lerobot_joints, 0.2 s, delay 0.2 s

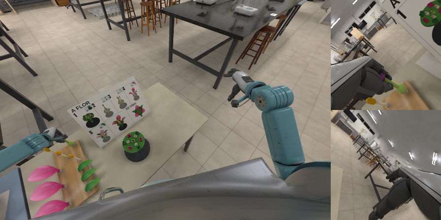R joints -7 27 20 131 20 -62 13, 442 -400 1146, 47 -9 -88, 87 -15 48, 96, tips 15 -12 123, 21 106 124, 4 106 125. L joints 42 55 -77 66 20 -31 82, 497 489 888, 7 4 -100, -90 -44 -8, 5, tips 14 -34 125, 22 -55 127, 4 -54 125. Torso joints 489. Base. Head -13 53. Camera 94 -17 1538, 58 -13 -80, -23 -97 0
{"right_j1.pos": -6.7, "right_j2.pos": 26.7, "right_j3.pos": 19.5, "right_j4.pos": 130.7, "right_j5.pos": 19.8, "right_j6.pos": -62.2, "right_j7.pos": 13.3, "right_grip.pos": 100, "right_thumb_x.pos": 15.0, "right_thumb_y.pos": -12.0, "right_thumb_z.pos": 123.1, "right_index_x.pos": 21.2, "right_index_y.pos": 105.7, "right_index_z.pos": 124.2, "right_middle_x.pos": 4.0, "right_middle_y.pos": 106.3, "right_middle_z.pos": 125.3, "left_j1.pos": 42.3, "left_j2.pos": 54.9, "left_j3.pos": -77.0, "left_j4.pos": 66.0, "left_j5.pos": 19.6, "left_j6.pos": -30.8, "left_j7.pos": 82.0, "left_grip.pos": 6, "left_thumb_x.pos": 14.3, "left_thumb_y.pos": -33.7, "left_thumb_z.pos": 124.9, "left_index_x.pos": 21.6, "left_index_y.pos": -54.6, "left_index_z.pos": 126.6, "left_middle_x.pos": 4.3, "left_middle_y.pos": -53.7, "left_middle_z.pos": 124.7, "t1.pos": 489.3, "forward.pos": 0.0, "left.pos": 0.0, "turn_left.pos": 0.0, "pan.pos": -13.1, "tilt.pos": 53.4}

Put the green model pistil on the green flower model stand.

{"right_j1.pos": -6.8, "right_j2.pos": 26.7, "right_j3.pos": 19.5, "right_j4.pos": 130.7, "right_j5.pos": 19.8, "right_j6.pos": -62.2, "right_j7.pos": 13.3, "right_grip.pos": 100, "right_thumb_x.pos": 15.0, "right_thumb_y.pos": -12.0, "right_thumb_z.pos": 123.1, "right_index_x.pos": 21.2, "right_index_y.pos": 105.6, "right_index_z.pos": 124.3, "right_middle_x.pos": 4.0, "right_middle_y.pos": 106.3, "right_middle_z.pos": 125.3, "left_j1.pos": 42.8, "left_j2.pos": 56.3, "left_j3.pos": -76.9, "left_j4.pos": 68.5, "left_j5.pos": 20.4, "left_j6.pos": -32.2, "left_j7.pos": 81.5, "left_grip.pos": 0, "left_thumb_x.pos": 16.4, "left_thumb_y.pos": -44.8, "left_thumb_z.pos": 122.0, "left_index_x.pos": 20.4, "left_index_y.pos": -45.5, "left_index_z.pos": 124.2, "left_middle_x.pos": 4.3, "left_middle_y.pos": -53.5, "left_middle_z.pos": 124.6, "t1.pos": 489.3, "forward.pos": -0.1, "left.pos": 0.0, "turn_left.pos": 0.0, "pan.pos": -13.1, "tilt.pos": 53.4}
